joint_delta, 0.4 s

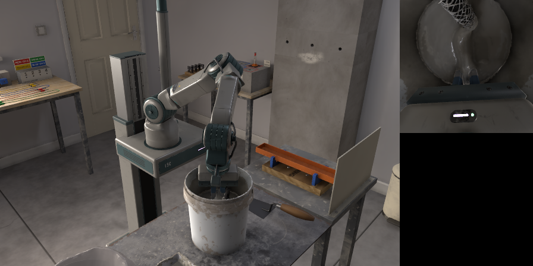R joints -15 55 -64 87 -130 -76 -11, 576 -200 948, -6 7 -100, -72 -70 -1, 11. Torso joints 509. Base. Camera 1146 -819 1567, -65 63 -42, 70 71 -2

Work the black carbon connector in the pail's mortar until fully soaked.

R500472476465477471518489 B500500500
